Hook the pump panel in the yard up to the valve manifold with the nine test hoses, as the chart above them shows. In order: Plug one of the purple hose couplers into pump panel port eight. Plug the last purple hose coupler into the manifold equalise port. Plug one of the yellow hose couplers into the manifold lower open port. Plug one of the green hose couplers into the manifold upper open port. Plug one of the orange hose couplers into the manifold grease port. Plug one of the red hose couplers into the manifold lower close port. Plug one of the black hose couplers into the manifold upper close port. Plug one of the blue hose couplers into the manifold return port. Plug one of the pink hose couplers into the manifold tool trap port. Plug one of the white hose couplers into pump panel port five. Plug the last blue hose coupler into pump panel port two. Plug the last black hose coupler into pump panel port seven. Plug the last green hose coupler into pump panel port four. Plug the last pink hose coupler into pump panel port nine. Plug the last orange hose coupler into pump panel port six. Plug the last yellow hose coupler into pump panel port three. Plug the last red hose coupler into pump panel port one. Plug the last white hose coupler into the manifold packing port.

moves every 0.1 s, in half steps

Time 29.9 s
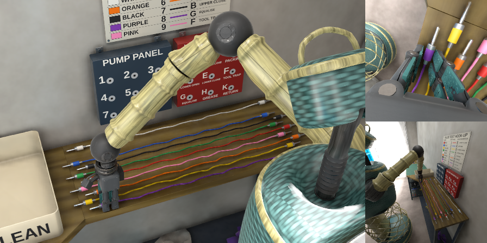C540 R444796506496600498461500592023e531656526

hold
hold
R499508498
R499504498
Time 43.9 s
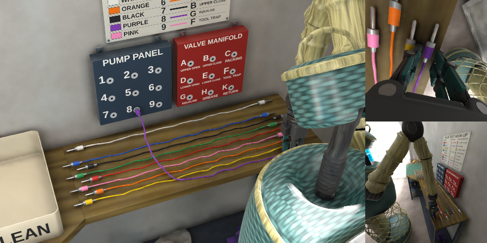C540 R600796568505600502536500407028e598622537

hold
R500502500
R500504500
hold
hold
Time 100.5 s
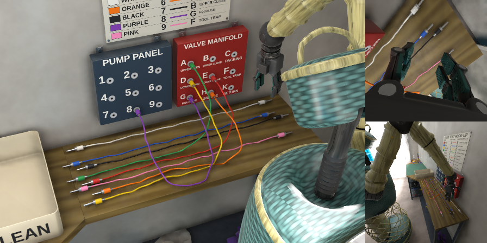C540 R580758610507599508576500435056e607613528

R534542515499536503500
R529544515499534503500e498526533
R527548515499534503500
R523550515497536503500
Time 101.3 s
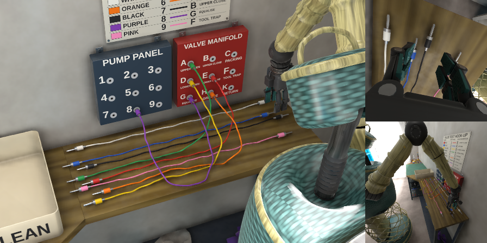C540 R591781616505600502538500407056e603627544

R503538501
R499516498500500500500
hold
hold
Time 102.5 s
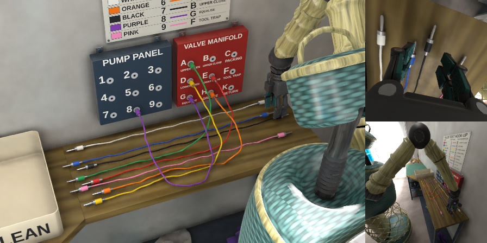C540 R591786616505600502537500407056e603630546

R502524499
R502532499
R501532497500498500500e504520516
R501526497
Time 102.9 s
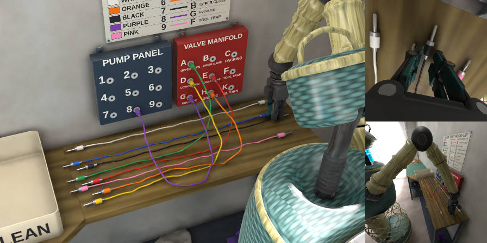C540 R592792616505600502538500407023e602634550

R502522499
R500518500
R500514500
hold
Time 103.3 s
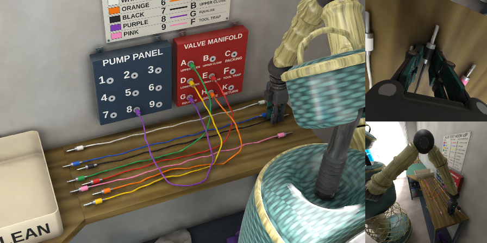C540 R592796616505600502538500408023e602637552

R499502498
hold
hold
R500502500500500500490
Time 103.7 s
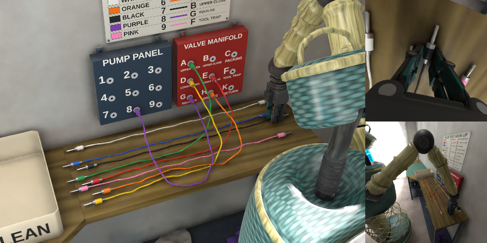C540 R592796616505600502538500408023e603637552

R500502500500500500490
R500502500500500500490
R497502499499500498492
R498502501499500498492
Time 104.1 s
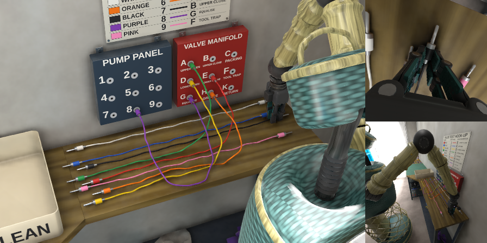C540 R592796616505600502538500408014e602637552

R499502498500500500493
hold
hold
hold
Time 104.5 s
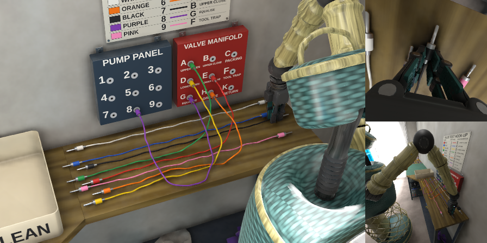C540 R592796616505600502538500408014e602637552

hold
hold
R497478499
R493454498500498500500
R488432496500488500500
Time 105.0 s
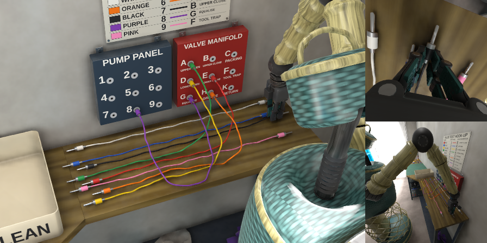C540 R591792616504600502539500408014e603634549

R484426493500478500500
R483428496500470500500e526458467
R481436496499466498500e532464471
R481440496499464498500e532468473
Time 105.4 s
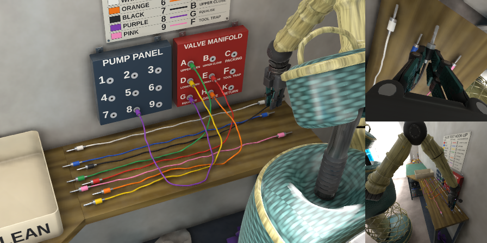C540 R588777615504600503557500418014e608625542

R479440495500464500500e530470471
R476440494500464500500
R476440492500464500500
R474442493498464501500
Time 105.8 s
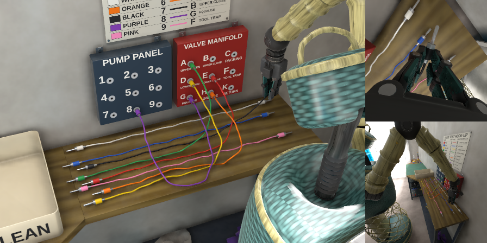C540 R583764614504600505577500436014e613618535

R474444493498464501500
R471444492500462500500
R469444491500464500500
R464446490500464500500e530488484
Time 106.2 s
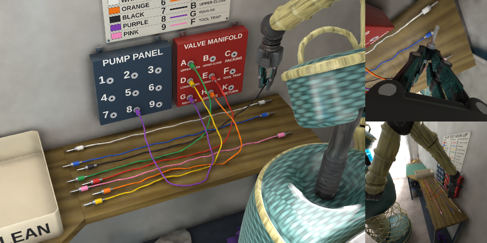C540 R577752612502600505592500460014e619614530

R465446492500464500500
R464450490500464500500
R461450487498464501500
R458452486498464501500
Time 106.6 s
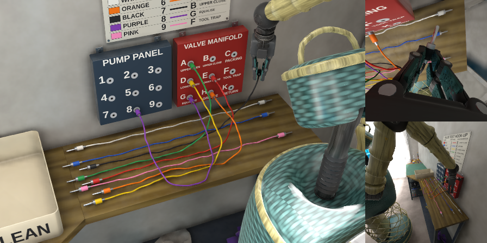C540 R569741610501600505599500486014e625612527

R456456487500464500500
R454460486500464500500
R450462483500464500500e513502501
R448466481500464500500
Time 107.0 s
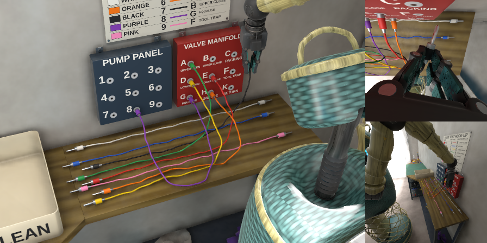C540 R559732607500600505599499513014e627611526

R445472480498464501500
R434480474498470501500
R426488469500476500500
R428500470500486500500
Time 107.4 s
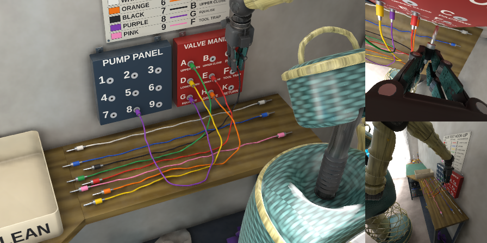C540 R545727602499600505593499536014e623611527

R438514479e461508511
R459518499
R478512515
R490506512
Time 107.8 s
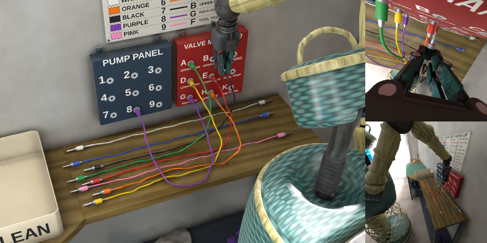C540 R536730601499600504593500537014e616613529

hold
hold
R499498498
hold
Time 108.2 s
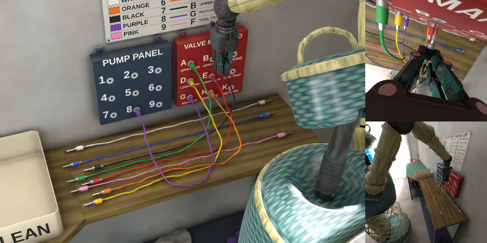C540 R535730601498600505593500537014e616614530

R497498503
R497498508
R495500510
R494500513
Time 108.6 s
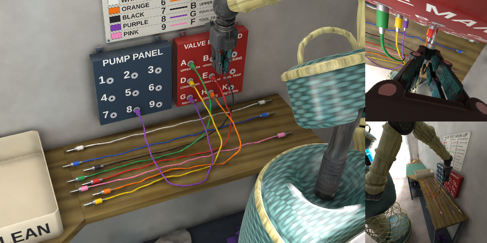C540 R534730603498600505593500537014e615614531

R492500514
R493498516503500501500
R494500513508500503500
R494500513515500505500
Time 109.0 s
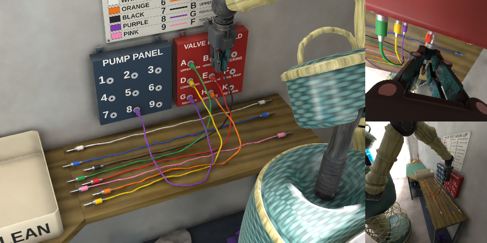C540 R534730605498600506593500537014e614615532

R492500518523500508500
R489498526526500511500
R487498528523500510500
R485498534521500509500
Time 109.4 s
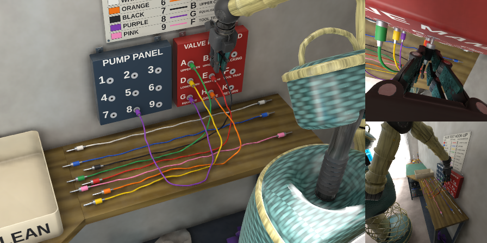C540 R533731607493598518593500537014e612613528

R483496539
R483496541
R487496528
hold
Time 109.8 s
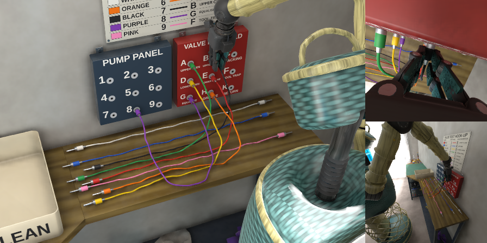C540 R532731609492598521593500537014e611613528

R493496516506500504500e506498498
R497496508503500503500e509496496
R497494503503500501500e505496496
R498494501
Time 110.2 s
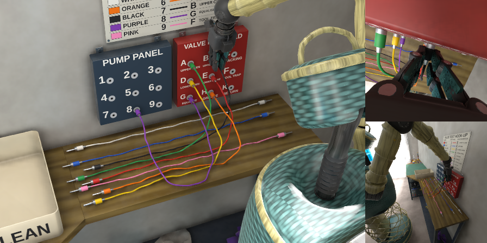C540 R532731609492598520593500537014e612613528

hold
hold
R498496501503500501540
R498496501503500501540
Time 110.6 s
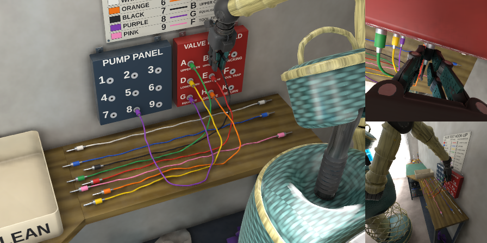C540 R532731610492597521593500537026e612613528

R498496501503500501539
hold
hold
hold
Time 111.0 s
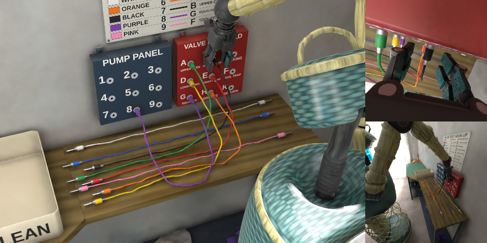C540 R532731610492597522593500537056e612612528

R506490493
R514474482
R530466473500508500500
R549470472497520499500
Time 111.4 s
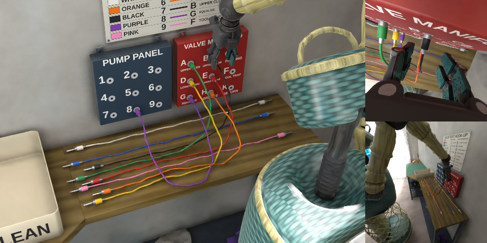C540 R537726606492597522594500533056e616609523

R560484477496530500500
R561498487496534500500
R561510496495536498500
R558518501495536498500e496494489
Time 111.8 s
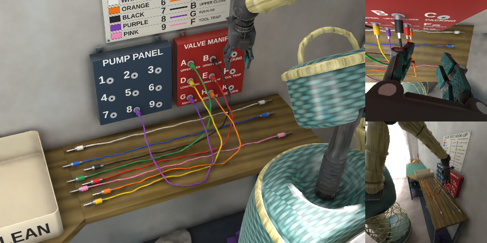C540 R550726603498598520600500508056e617604516

R553526505495536498500e492498497
R551532510496536500500e486502503
R546536514496536500500e479506508
R543540516496536500500e477508513
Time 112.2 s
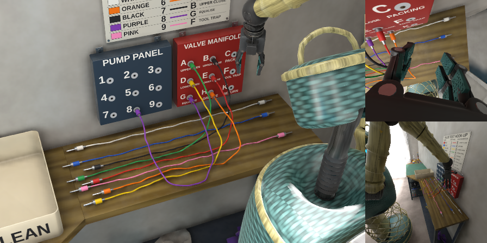C540 R561733606503599516598500481056e615605516

R539544517497536499500e475512518
R537546518498536501500e474514523
R532548518496536501500e475518525
R529548519496536501500e475522529
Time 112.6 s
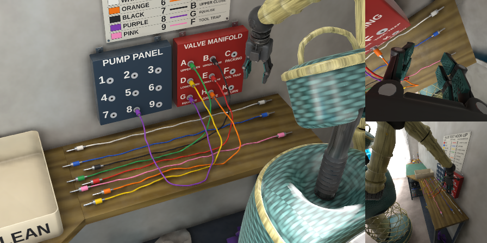C540 R568744610506599512589500455056e610608521

R527550520496536501500
R524552519496536501500
R522554517498534501500
R519554516499534503500
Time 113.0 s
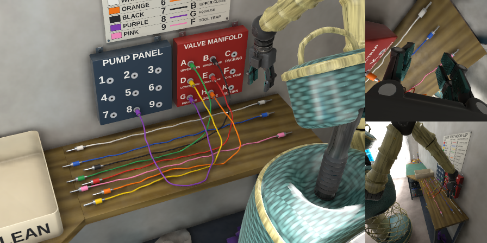C540 R574755614507599508574500433056e604614528

R517554515497536503500
R516556513497536503500
R513558512499536503500
R509558512499536503500e484534536
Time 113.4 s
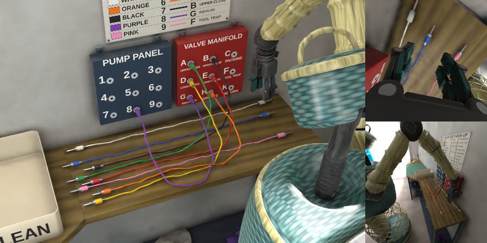C540 R577768617506600504553500415056e599621536

R506562510499532503500
R508572510499526503500
R507572506501516502500
R503558503501506502500
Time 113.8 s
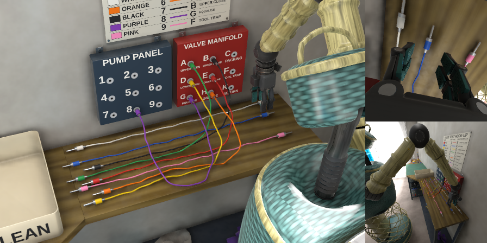C540 R578783619505600502539500408056e596630545

R502536499
R499514498
R497502499
hold
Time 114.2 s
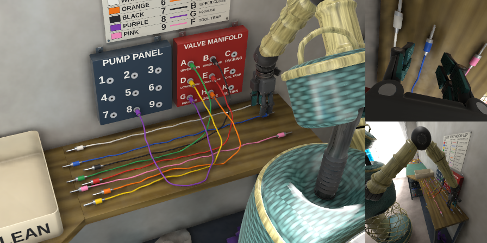C540 R578786619505600502539500408056e595633547

R500498500
R500506500500500500472
R500518500
R500528500
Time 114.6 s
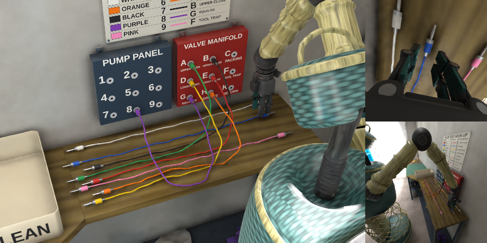C540 R578789619505600502539500408027e595634548

R500532500
R500528500
R500524500
R500520500
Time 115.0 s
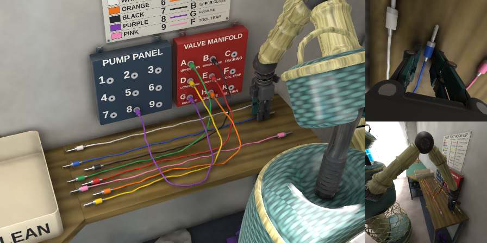C540 R578795619505600502539500408028e594638551

R500516500
R500508500
hold
R501502497
hold
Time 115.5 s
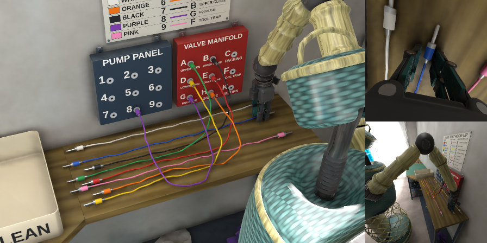C540 R578796619504600502539500408028e593639552

hold
R499502498500500500490
R499502498499500498490
R499502498499500498490
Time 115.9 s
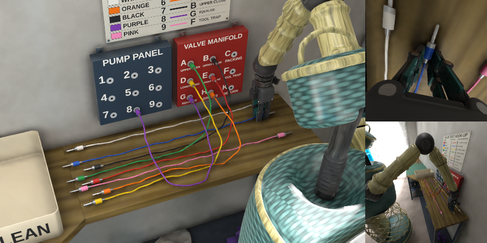C540 R579796619505600502539500408018e593639552

R500502500500500500482
hold
hold
hold
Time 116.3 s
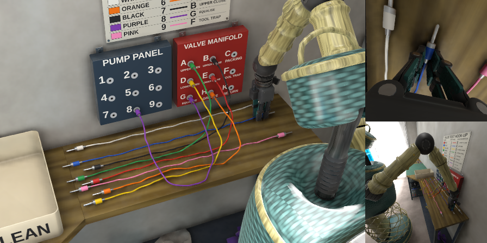C540 R579796619505600502539500408014e593639552

hold
R499480498500498500500
R497458497500492500500e516472481
R494444496500482500500e526466477
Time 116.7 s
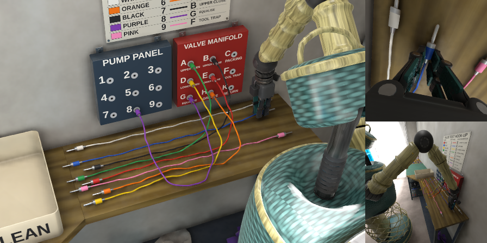C540 R578791619505600502543500409014e595636550

R495448493500472500500e528468478
R494454496500466500500e530470482
R494458496500464500500e533474485
R494458496500464500500e535476484
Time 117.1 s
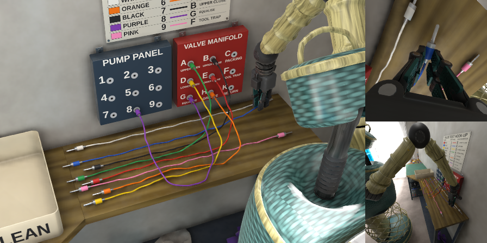C540 R577781618504600504564500423014e601630546

R493458494500464500500e535480484
R493460492499464498500e533480485
R492460495500464500500e534480487
R489460494500464500500e535482486
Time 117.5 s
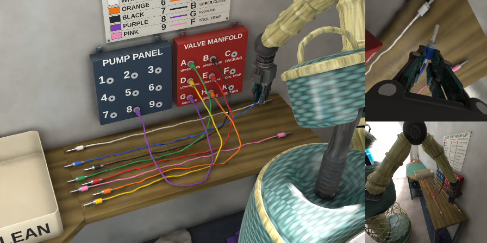C540 R575772617503600505582500443014e608625542

R489460494500464500500e535484486
R490460491500464500500
R488460492498464501500
R486462491498464501500
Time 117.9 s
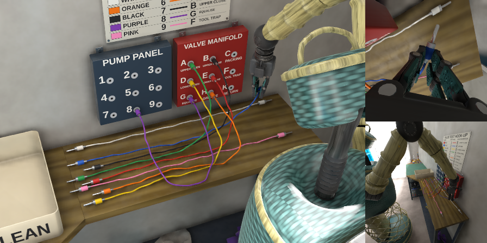C540 R573764615501600505595500468014e616622539

R484462491500464500500
R481464490500464500500
R480466486500464500500
R475472484500464500500
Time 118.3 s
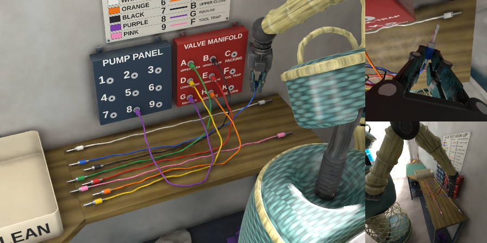C540 R569756613500600506600500494014e622619537

R472478483500464500500
R468490482500464500500e517506506
R467504481500464500500e513512512
R469520482500464500500e507518519
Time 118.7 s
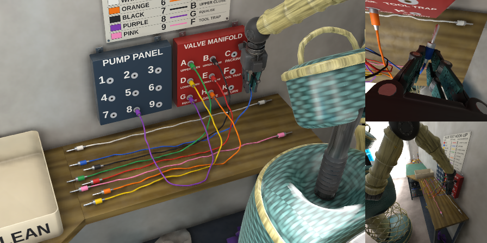C540 R562755609499600506598500522014e625620537

R472532483500466500500
R473544487498476501500
R474552493498486501500
R479542506500494500500
